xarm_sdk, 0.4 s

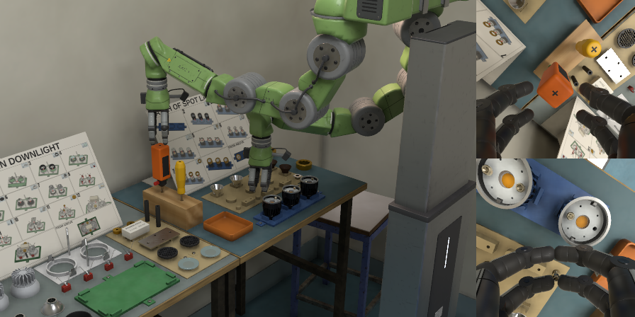R 402 90 79, 1 0 -100, -50 87 0, 0, tips 18 -7 130, 18 6 130, -18 9 131, -18 -10 131. L 626 293 257, 0 0 -100, -71 71 0, 52, tips 18 34 147, 18 -34 147, -18 -34 146, -18 34 147. Base. Camera -807 1560 995, 61 -69 -39, -75 -66 0
right.set_servo_cartesian([402.3, 90.4, 78.8, -179.9, 0.4, -150.3])
right.set_gripper_position(0)
right.move_thumb(18.4, -7.1, 130.1)
right.move_index(18.4, 5.8, 130.1)
right.move_middle(-18.4, 9.5, 131.5)
right.move_ring(-18.4, -9.6, 131.3)
left.set_servo_cartesian([626.1, 293.4, 256.8, -179.9, -0.1, -135.1])
left.set_gripper_position(350)
left.move_thumb(18.4, 34.3, 146.7)
left.move_index(18.4, -33.7, 146.6)
left.move_middle(-18.4, -34.2, 146.3)
left.move_ring(-18.4, 33.8, 146.6)
base.move(0.0, 0.0, 0.0)

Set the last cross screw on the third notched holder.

right.set_servo_cartesian([334.8, 105.7, 81.7, -180.0, -0.2, -150.3])
right.move_thumb(18.4, -5.4, 129.3)
right.move_index(18.4, 2.7, 128.6)
right.move_middle(-18.4, 4.4, 128.7)
right.move_ring(-18.4, -4.5, 128.6)
left.set_servo_cartesian([625.9, 293.3, 257.1, -179.9, 0.0, -135.1])
left.set_gripper_position(352)
left.move_thumb(18.4, 34.5, 146.8)
left.move_index(18.4, -34.6, 147.0)
left.move_middle(-18.4, -35.0, 146.7)
left.move_ring(-18.4, 34.0, 146.6)
